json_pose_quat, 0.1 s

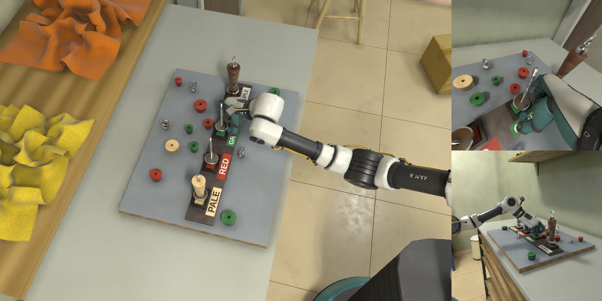R 618 -522 67, 34 16 -93, 42 -91 0, 29, tips 16 17 107, 16 78 107, 6 43 74, -10 40 65, -22 40 58. Base. Camera 563 229 1162, 3 -51 -86, -100 -7 0
{"arm": {"position": [0.618, -0.522, 0.067], "rotation": [0.043, -0.959, -0.212, -0.186], "gripper": 0.029, "thumb": [0.016, 0.017, 0.107], "index": [0.016, 0.078, 0.107], "middle": [0.006, 0.043, 0.074], "ring": [-0.010, 0.040, 0.065], "little": [-0.022, 0.040, 0.058]}, "base": [0.000, 0.000, 0.000]}

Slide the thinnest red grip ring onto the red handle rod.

{"arm": {"position": [0.584, -0.543, 0.091], "rotation": [0.043, -0.959, -0.212, -0.185], "index": [0.016, 0.077, 0.108], "ring": [-0.010, 0.041, 0.066]}}
